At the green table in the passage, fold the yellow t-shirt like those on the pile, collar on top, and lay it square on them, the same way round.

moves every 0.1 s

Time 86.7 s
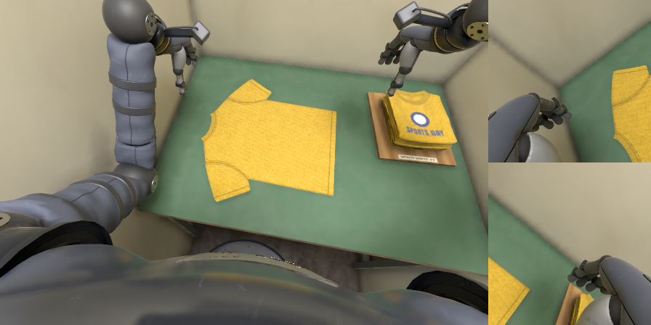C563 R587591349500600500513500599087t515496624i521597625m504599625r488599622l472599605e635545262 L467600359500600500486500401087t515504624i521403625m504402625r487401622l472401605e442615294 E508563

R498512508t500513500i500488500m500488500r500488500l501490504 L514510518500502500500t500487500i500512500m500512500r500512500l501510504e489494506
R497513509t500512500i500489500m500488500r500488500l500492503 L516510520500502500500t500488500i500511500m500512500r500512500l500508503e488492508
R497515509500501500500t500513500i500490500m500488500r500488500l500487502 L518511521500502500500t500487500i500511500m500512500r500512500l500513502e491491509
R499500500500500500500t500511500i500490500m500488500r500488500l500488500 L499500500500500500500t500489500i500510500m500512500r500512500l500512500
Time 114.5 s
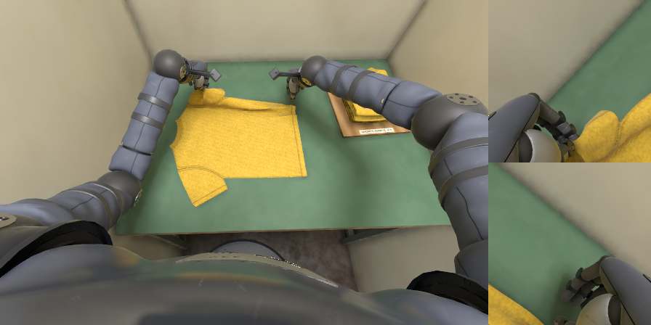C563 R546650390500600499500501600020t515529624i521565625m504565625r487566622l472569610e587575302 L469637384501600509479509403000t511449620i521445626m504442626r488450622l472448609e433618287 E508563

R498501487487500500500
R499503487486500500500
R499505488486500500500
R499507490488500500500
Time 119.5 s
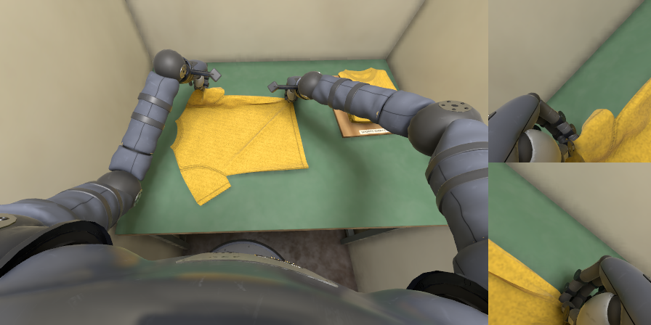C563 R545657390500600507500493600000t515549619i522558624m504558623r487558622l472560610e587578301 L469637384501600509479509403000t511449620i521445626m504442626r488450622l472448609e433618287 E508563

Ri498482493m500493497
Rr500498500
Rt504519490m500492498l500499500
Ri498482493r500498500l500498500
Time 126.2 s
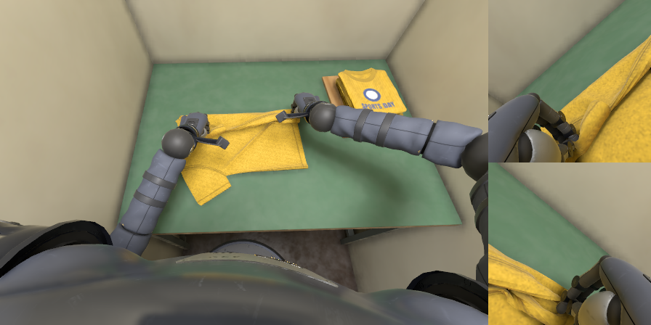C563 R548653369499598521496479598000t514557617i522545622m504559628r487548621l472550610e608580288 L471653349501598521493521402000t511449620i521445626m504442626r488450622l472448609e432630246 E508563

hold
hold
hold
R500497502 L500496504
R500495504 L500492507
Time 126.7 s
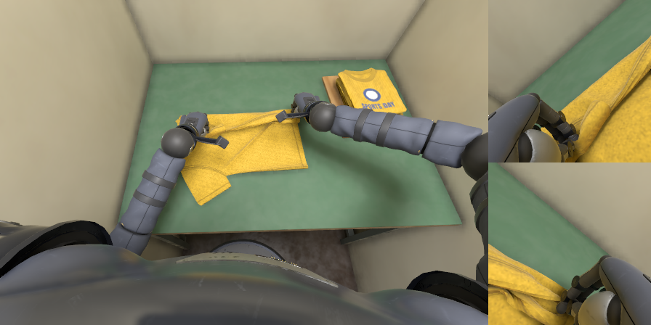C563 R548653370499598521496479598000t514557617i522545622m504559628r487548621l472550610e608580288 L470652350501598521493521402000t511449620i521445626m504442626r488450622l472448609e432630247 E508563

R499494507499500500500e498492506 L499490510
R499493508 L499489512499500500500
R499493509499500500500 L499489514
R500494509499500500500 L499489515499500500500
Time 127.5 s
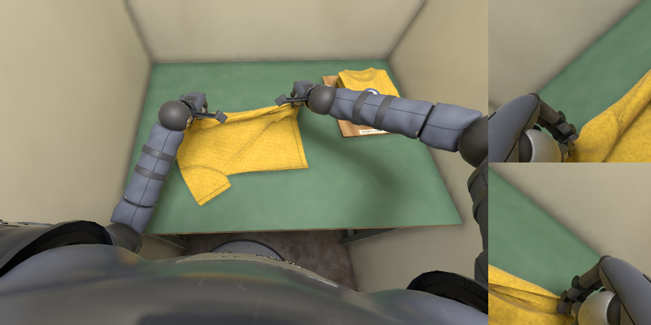C563 R547648377499598518496482598000t514557617i522545622m504559628r487548621l472550610e604575293 L470644361501598518493518402000t511449620i521445626m504442626r488450622l472448609e434629262 E508563

R499500508499500499500 L500499513
R499500506 L500500510
R500501502500500500500 L500501502
R500502497 L500502495
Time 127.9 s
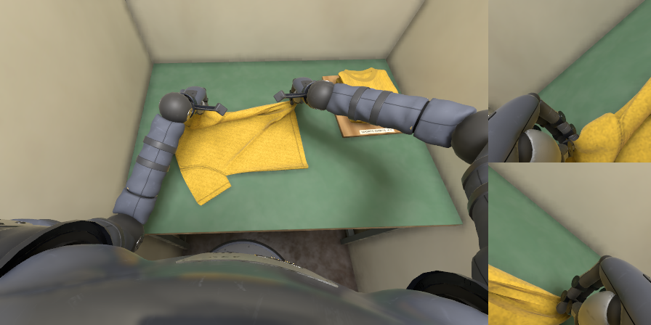C563 R547648380499598517496483598000t514557617i522545622m504559628r487548621l472550610e602575294 L470644366501598518493518402000t511449620i521445626m504442626r488450622l472448609e435628265 E508563

R501502494 L500504490
R501502492501500500500 L501505489501499500500
R501504492 L501507488
R501505493501500500500 L501508489501500500500
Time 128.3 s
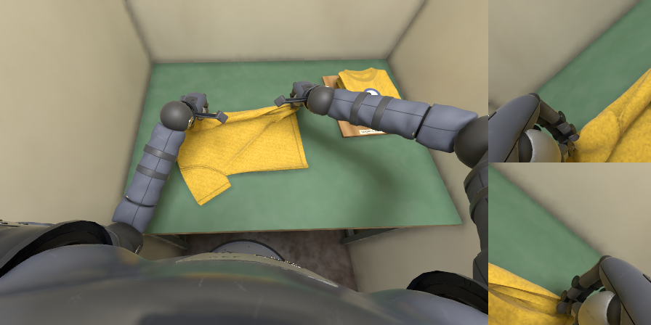C563 R547650377499598518496482598000t514557617i522545622m504559628r487548621l472550610e604577293 L470646362501598518494518402000t511449620i521445626m504442626r488450622l472448609e434629260 E508563

R500505494501500500500e502502498 L501509490
R500506494501500500500e502503497 L501509491501500500500
R500506495e502502497 L501508493
R500506496501500500500 L500508494501500500500
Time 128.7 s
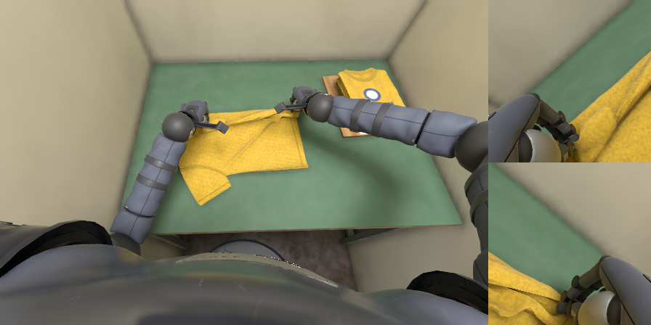C563 R547652375499598520496480598000t514557617i522545622m504559628r487548621l472550610e605578291 L470650358501598520494520402000t511449620i521445626m504442626r488450622l472448609e434630255 E508563

R501504497 L500508496
R501504498 L500507497
R500502499
hold
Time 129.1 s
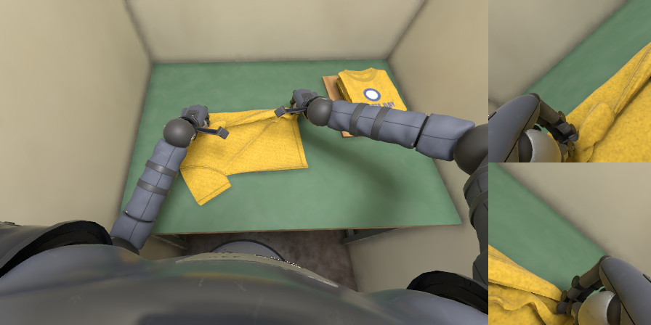C563 R547654374499598521496479598000t514557617i522545622m504559628r487548621l472550610e605579291 L470653357501598520494520402000t511449620i521445626m504442626r488450622l472448609e434630253 E508563

hold
L500500500
hold
Rt505514491i498491495l500501500
Rt503502498i498498498m501491494r500505501l499505500
Rt502484505i500511502m501500497r500511501l499510500
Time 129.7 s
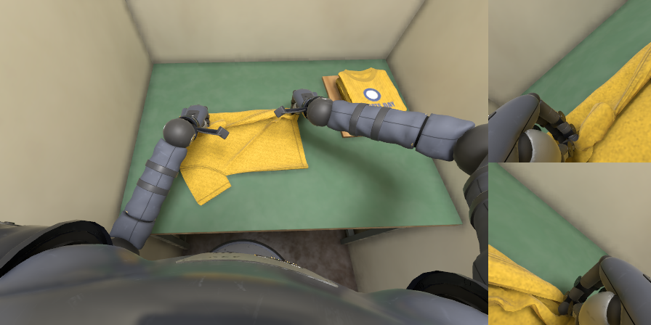C563 R547654374499598520496480598000t511557617i519545622m503560628r487549621l472551610e605579291 L470653357501598520494520402000t511449620i521445626m504442626r488450622l472448609e434630253 E508563

Rt503473507i501516503m501504497r500516501l500515500
Rt503470508r500511500
Rt505468508i501517504m500503498r500506500
Rt503488503m500501500
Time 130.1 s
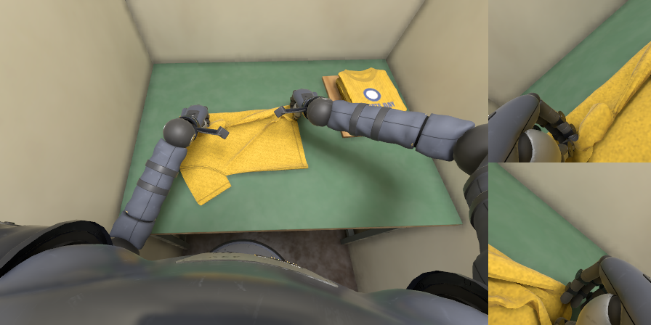C563 R547654374499598520496480598018t514529624i521561624m504564625r487564622l472566610e605579291 L470653357501598520494520402000t511449620i521445626m504442626r488450622l472448609e434630253 E508563

Rt501499500
Rt500499499i500506500m500504500r500506500l501506500
R500499500i500505500m500505500
R500497500t500496500i500505500m500505500r500506500l500506500
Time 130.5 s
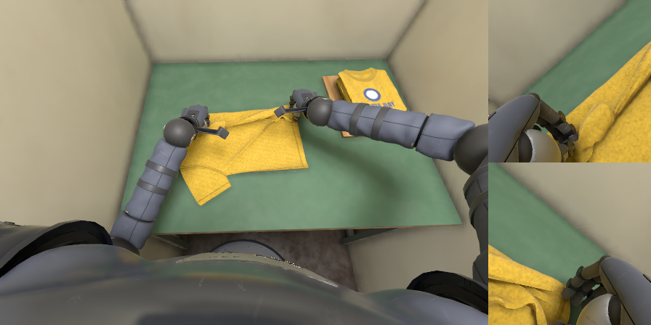C563 R547654374499598520496480598029t515525624i521569625m504569625r487569622l473571610e605579291 L470653357501598520494520402000t511449620i521445626m504442626r488450622l472448609e434630253 E508563

R500493500t500496500i500504500m500505500r500504500l500504500
R500490500500499500500m500503500
R500491502499496500500
R499492504498492500500
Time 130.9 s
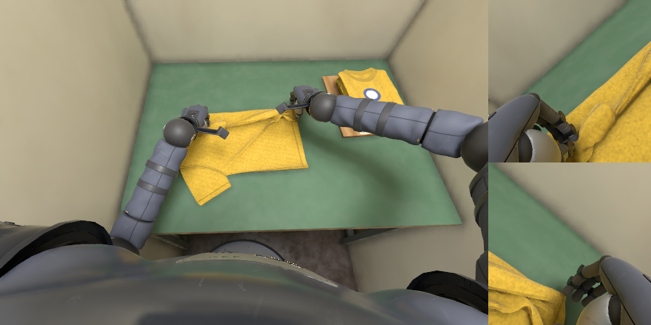C563 R547650374499598519492480598035t515521624i521572625m504572625r487572622l473574610e606577291 L470653357501598520494520402000t511449620i521445626m504442626r488450622l472448609e434630253 E508563

R499493505497489499500
R499492505496488498500
R498490506496486499500
R498489506496485499500
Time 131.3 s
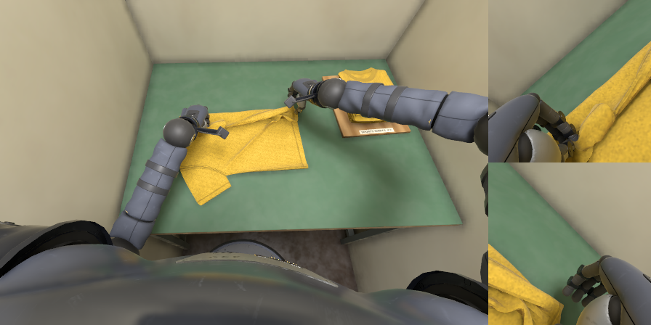C563 R547647376497599514475485596035t515521624i521572625m504572625r487572622l473574610e606569294 L470653357501598520494520402000t511449620i521445626m504442626r488450622l472448609e434630253 E508563

R498489506496485499500e493468512
R498489506496485499500
R499490507496486499500
R500491507496488498500e490483507
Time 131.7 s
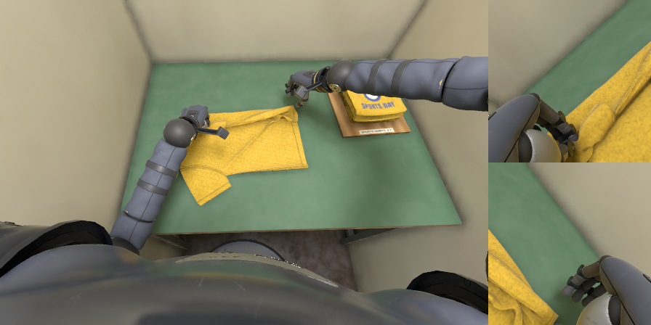C563 R546643379497600508454491588035t515521624i521572625m504572625r487573622l473574610e601556299 L470653357501598520494520402000t511449620i521445626m504442626r488450622l472448609e434630253 E508563

R500491506497490499500e496500503
R498494502498492500500e500506500 L500500500
R499497500499495500500e500503500
hold
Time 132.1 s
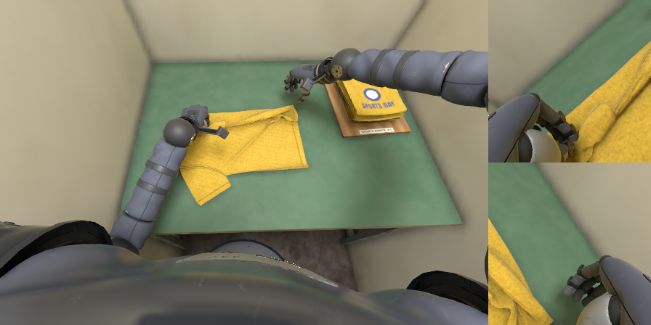C563 R546640380497600504444495583035t515521624i521572625m504572625r487573622l473574610e600556300 L470653357501598520494520402000t511449620i521445626m504442626r488450622l472448609e433630253 E508563

hold
hold
hold
R501501500501497501500
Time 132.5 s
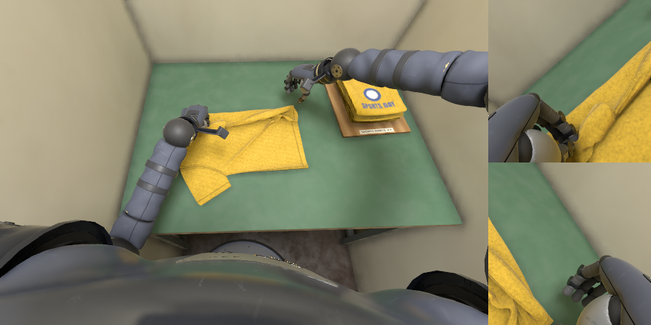C563 R546640380497600505443494582035t515521624i521572625m504572625r487573622l473574610e600556300 L470653357501598520494520402000t511449620i521445626m504442626r488450622l472448609e434630253 E508563

R501501500502493501500
R503501499503491501500
R503501499504490502500
R503502499504488502500
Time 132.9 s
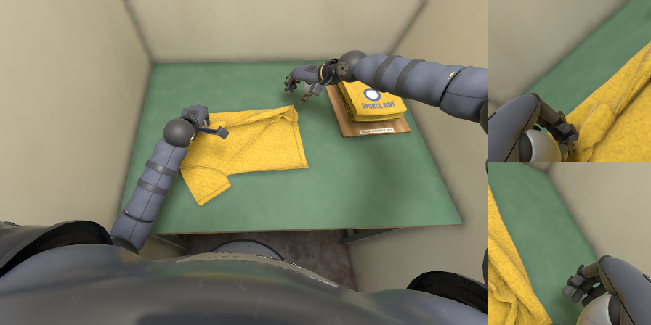C563 R546640380493599509433489573035t515521624i521572625m504572625r487573622l473574610e603562297 L470653357501598520494520402000t511449620i521445626m504442626r488450622l472448609e434630253 E508563

R503502499504487502500
R503501499504486502500
R504501499505485502500
R504502499506484502500
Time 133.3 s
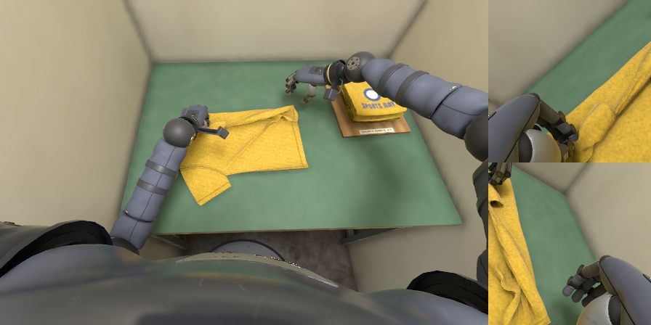C563 R548641380489599513421484558035t515521624i521572625m504572625r487573622l473574610e605572294 L470653357501598520494520402000t511449620i521445626m504442626r488450622l472448609e434630253 E508563

R504503499506484502500
R503502500505484502500
R503502500505484502500
R503502499505484502500
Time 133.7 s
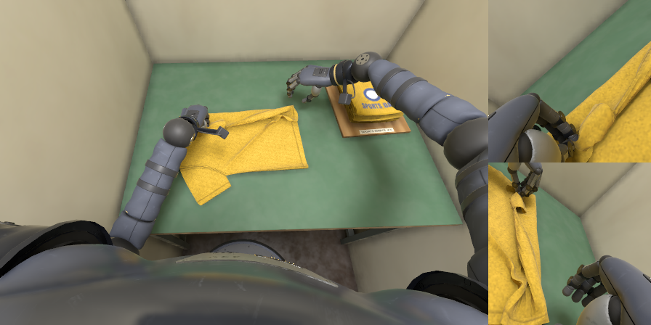C563 R549642380481597517409476533035t515521624i521572625m504572625r487573622l473574610e601579293 L470653357501598520494520402000t511449620i521445626m504442626r488450622l472448609e434630253 E508563

R504502499505484502500
R504501500505485502500
R503502499504486502500
R502502499504488502500
